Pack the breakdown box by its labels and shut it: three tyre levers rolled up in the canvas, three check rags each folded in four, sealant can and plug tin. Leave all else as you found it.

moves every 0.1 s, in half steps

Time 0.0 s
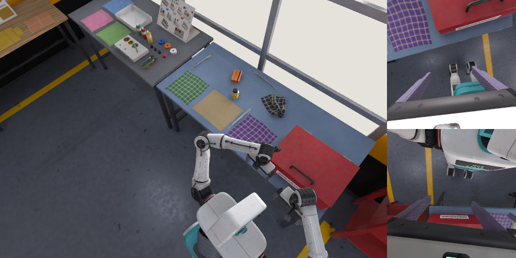C561 R588791294500600500439500579128e594753225 L566814349500600500561500421128e497764374

R500500500500500500462
R506500504502498500500 L494494512502498498500
R514500512504492498500 L485484531504496498500
R523502521506486496500 L474472551504494496500
R531502529508482494500 L464462569506492494500
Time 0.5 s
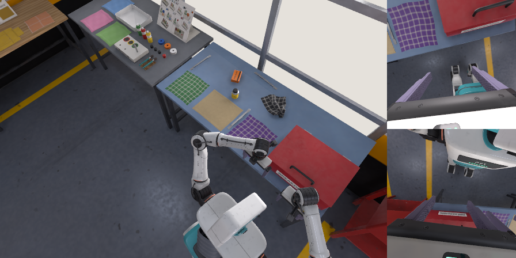C561 R592791297502600504433499575091e596754226 L562809357503600503564500423128e493765376

R535502535508480494500 L459458579508490492500e448508510
R537502535508480494500 L459456579510490492500
R537504533510480494500e512506510 L459456579510490494500
R537502533510480494500e512506508 L459456579510490494500
R537502533510480494500e516508509 L459456579510490494500
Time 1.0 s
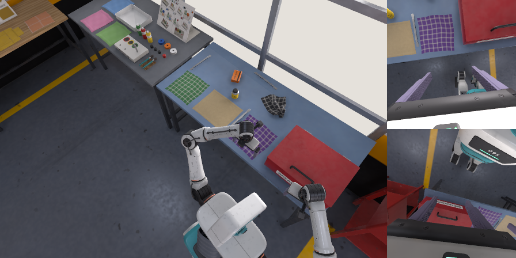C561 R603792307506599512420497560090e601756230 L550797379510599511571501429128e480768379

R535502535510480494500e516510509 L461456581510488494500e470504497
R537502533510480494500e516510511 L461456581510488492500e467496485
R535502533510480494500e516512511 L459456579510490492500e469490479
R535502533510480494500e518512511 L459456579512490494500e475488479
R535502533510480494500e516510511 L459454581512490494500e483488481
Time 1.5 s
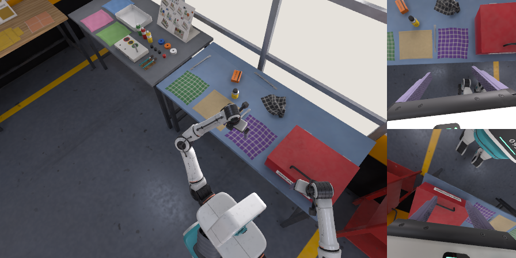C561 R613793316508597522410498543090e606760233 L539785401515597520577501437128e472767376

R537502533508480494500e516510511 L461454581510490494500e491488484
R535502535510480496500e516512513 L459454581510490494500e500490488
R533502533510482496500 L463458577512490494500e504492490
R531500529508484494500 L466462569510490494500e510492492
R525500523506486494500 L472466557508492496500
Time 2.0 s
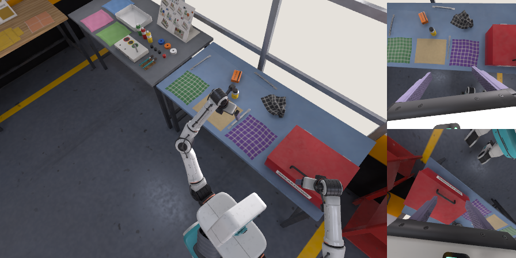C561 R622793324508595531404499526090e610763237 L528773422520594528583500444128e472765373

R519502519506488496500 L478474547508494496500
R512500512 L487484528506496498500
R506500504502498500500 L494492510
R500500500 L500498502
hold
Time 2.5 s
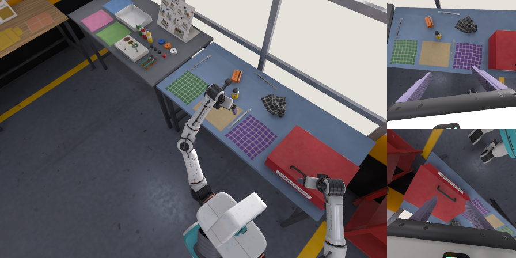C561 R624793326507594533402500522090e611764238 L526770427520593531584500446128e475764373

hold
hold
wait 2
Re502494496 Le490496502
L500502500
R500502500e508488494 Le482494507
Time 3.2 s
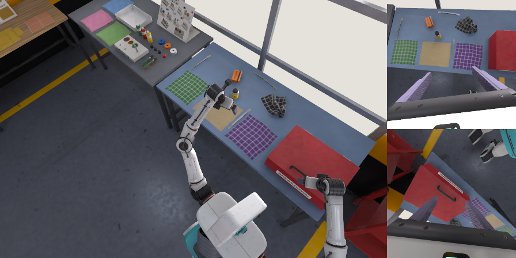C561 R624793326508594534402500522090e612763237 L526771427520593532584500446128e474763373

Re510486492 Le480490507
Re510482490 Le478490511
Re510480490 Le478494515
Re510478490 Le479494517
Re510476490 Le479492519
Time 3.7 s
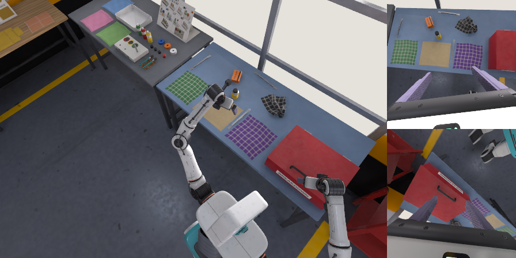C561 R624793327508594534402500522090e614758234 L526771427520593532584500446128e468761376

Re512474490 Le477492519
Re512472490 L500502500e477490519
Re512470490 Le479490519
Re512470490 Le481490517
Re512470492 Le482490515
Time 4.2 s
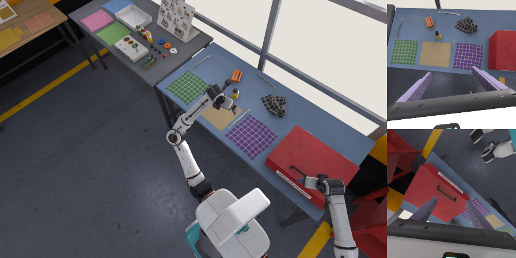C561 R624793326508594533402500522090e617750232 L526771427520593532584500446128e462758381

Re512470492 Le482490515
Re512470494 Le482488515
Re510468494 Le482488513
Re510468494 Le484488511
Re510470496 Le486488510
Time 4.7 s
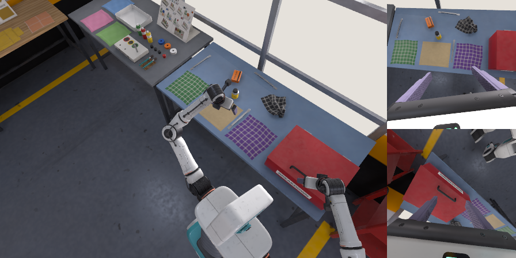C561 R624793327508594534402500522090e620741230 L526771427520593532584500446128e457755385

Re510472496 Le486488510
Re510470498 L500500500e486488508
Re508468498 Le486486508
Re508468498 Le488486506
Re508472500 Le488488506
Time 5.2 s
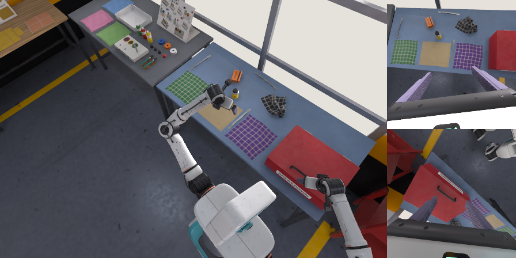C561 R624793326507594533402500522090e622733229 L526771427520593532584500446128e454751387

Re508476500 L500498500e492490506
Re506480500 L500498500e494492504
R500498500e504484500 Le494492502
Re502488500 Le496494502
Re502490500 Le498496502
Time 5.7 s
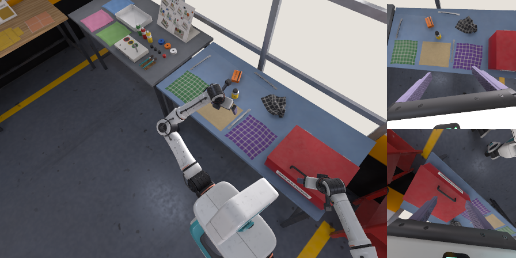C561 R624793326508594533402500522090e624728229 L526771427520593532584500446128e452749388

L500498500
hold
hold
hold
R496502494498506504460
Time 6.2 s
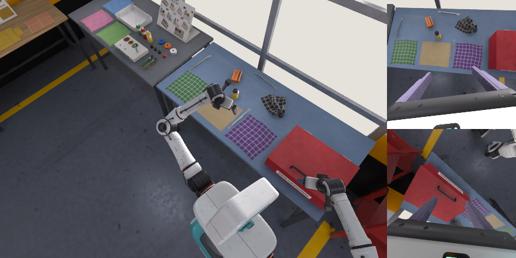C561 R624793326507594533403500523090e624727229 L526771427520593532584500446128e452749389

R492506488496514510460
R487508482495520516460
R485512478493524518500
R483514475493528520462
R483512475493528520500
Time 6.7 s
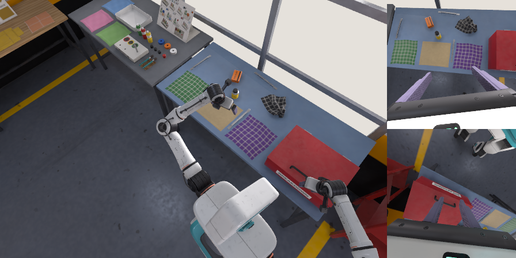C561 R620796321500596528410488541050e625728228 L526770427520593532584500446128e452749389

R483510477493526520500e502498490
R483512479493526520500e502498490
R483512479493528520500e504504488
R483512477493528522500e504508486
R483512477493528520500
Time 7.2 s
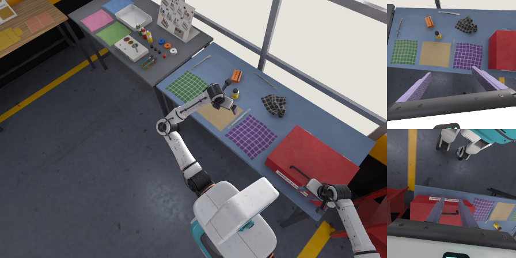C561 R615800314486596523430474566044e625729224 L526771427520593532584500446128e452749389

R483512477493526520500
R481512479493526520500
R483512479493528520500
R483512479493528520500
R483510479493526520500
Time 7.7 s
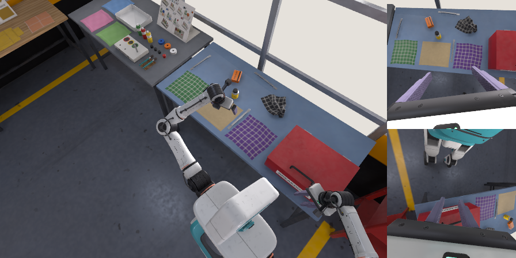C561 R610803308473594522456468584044e627731219 L526770427520593532584500446128e452749389

R483510479493526520500e501508478
R481512479493528522500
R483510481495528520500
R483510479493526520500e513532470
R483510479493526520500
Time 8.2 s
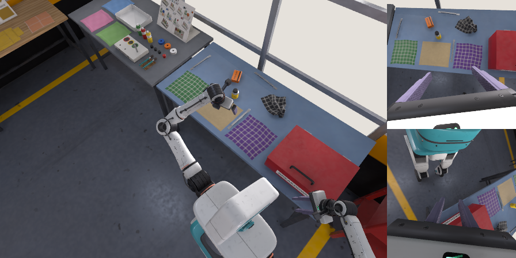C561 R605806303461589525486468594044e628736212 L526770427520593532584500446128e452749389

R485512480493526520500
R483510481493528520500
R483510481493528522500e505536464
R485510480495526520500e505540464
R485510480493526520500e503538464
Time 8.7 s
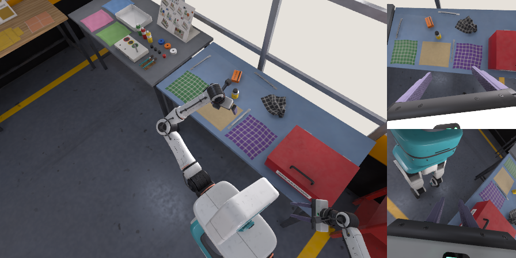C561 R601809297452582531516474595044e629745203 L526770427520593532584500446128e452749389

R483510481493528520500e499538462
R483510481493528520500
R485510480493526520500
R485510480493526520500
R485510482493528520500e489544458
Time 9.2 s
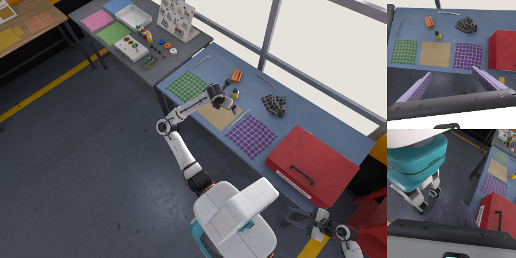C561 R597812292446574539545486588044e627754192 L526770427520593531584500446128e452749389

R485508482493526520500
R485510480493526520500
R485510480493528520500
R487510480495528520500
R489510482495526520500
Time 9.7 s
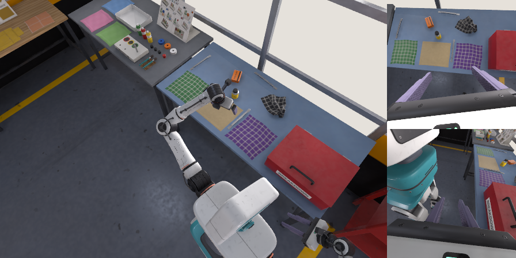C561 R593814287444566550568502573044e621765180 L526770427520593531584500446128e452749389

R487510482493524520500
R489508484493522516500
R492506488494518512500
R494504492496512510500
R498502496
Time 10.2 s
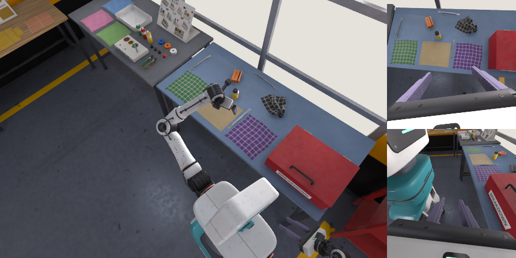C561 R591816284444561556578515560044e614774172 L526770427520593532584500446128e452749389

R500502498500502502500
R500500500
hold
hold
B506500501
B517500504
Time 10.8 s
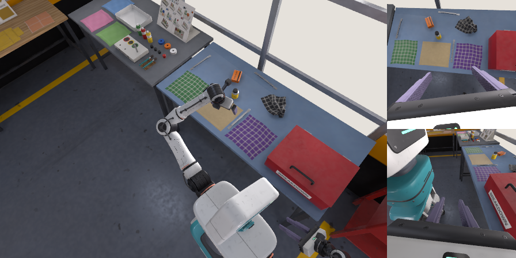C561 R591816284444561557578516560044e614774172 L526770427520593532584500446128e452749389

R502502502 B529500507
B539500509
B548501511
B556501513
L502502502 B561501514
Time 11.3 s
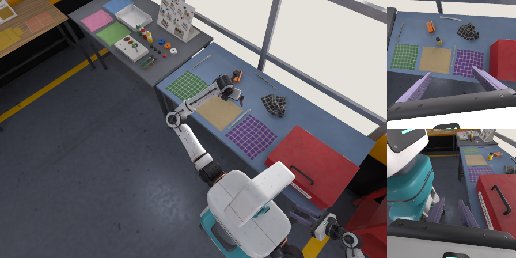C561 R606816298443561555576515563044e636774190 L536770439519593532586500449128e466749401

B563501515
B564501515
B563501515
B559500514
B553500512
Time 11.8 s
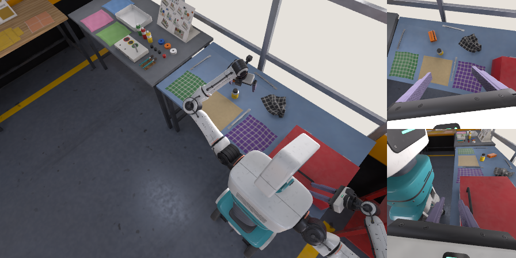C561 R634816328439561551572516567044e667774219 L556771465517593533589500454128e485749420

B545501510
B536501508
B525500506
B513500504
hold
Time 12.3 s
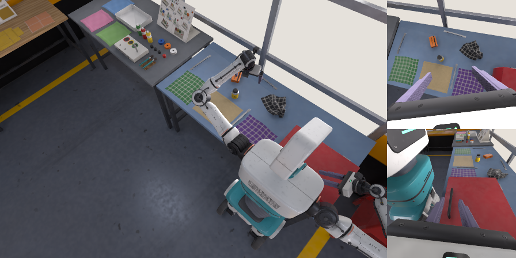C561 R646817343438561549570516569044e683774234 L564771477516593534590500457128e495749430

hold
hold
hold
hold
hold
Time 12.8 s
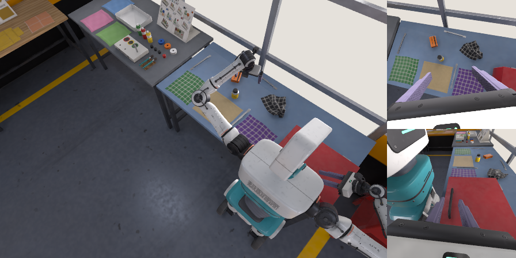C561 R645816342438561549570516569044e682774234 L564770477516593534590500457128e495749429

hold
R492512504496500498500
R484526511492498494500
R476538515488498492500e531476539
R473546519488498490500e536480551
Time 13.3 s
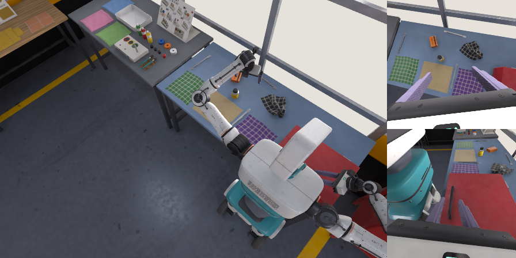C561 R642821344440566545570517569044e686771239 L564770477516593534590500457128e495749429

R469548521488498490500e538476557
R469548521488498492500e536474567
R469546521492500494500
R469542521496500496500
R475534517
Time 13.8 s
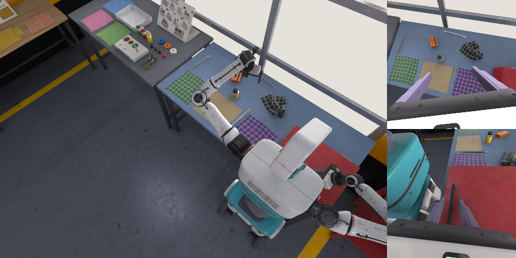C561 R633835351443573537570519569044e696765256 L564770477516593534590500457128e495749429

R482524511
R492510506
hold
hold
R500500500500500500494
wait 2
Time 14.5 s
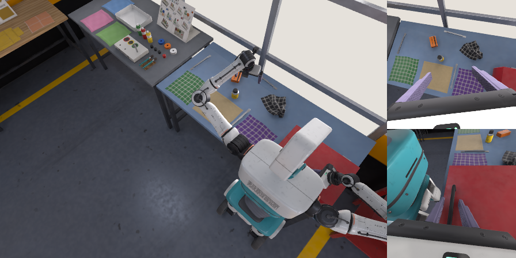C561 R631838352443573538570519569044e697765261 L564770477516593534590500457128e495749429

hold
R500500500500500500494
hold
R500500500500500500494
hold
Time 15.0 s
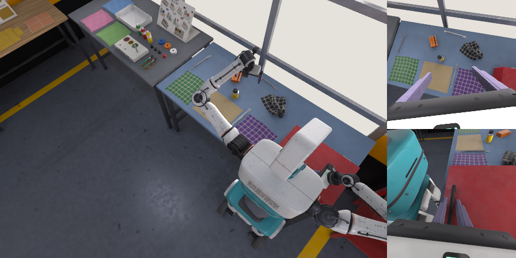C561 R631838352443573538570519569026e697765261 L564770477516593534590500457128e495749429

R500500500500500500494
hold
R500500500500500500494
hold
R500500500500500500495
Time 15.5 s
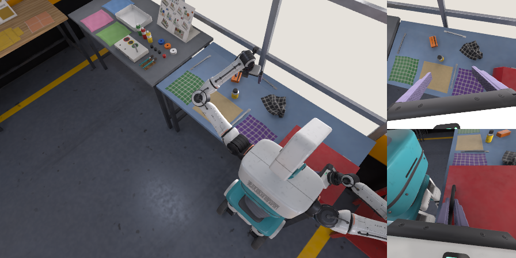C561 R631838352443573538570519569014e697765261 L564770477516593534590500457128e495749429

hold
R500500498500500500496
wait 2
R502486500502500500500
R504472502504500498500
R508454504506500496500
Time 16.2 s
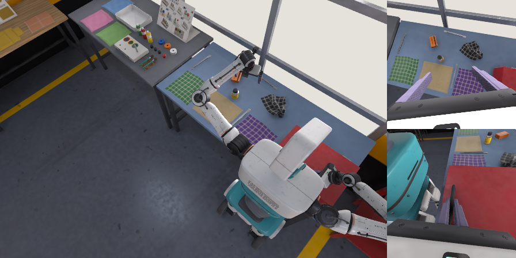C561 R631835352444573538571518569012e697764260 L564771477516593534590500457128e495749429

R510444508506500496500
R512440510506498496500
R514440512508498494500
R516442513508500494500
R519442515508498496500
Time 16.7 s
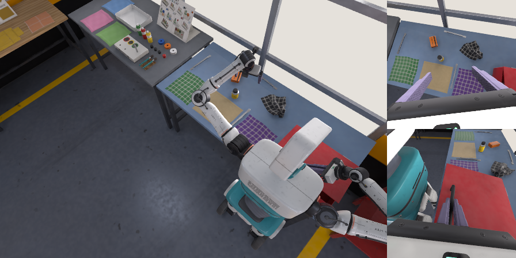C561 R635819356448574542571511569012e695760257 L564771477516593534590500457128e495749429

R521442517508498496500
R523444519508498494500
R525446523508498494500
R527446525508498496500
R531448527510498496500e496478506
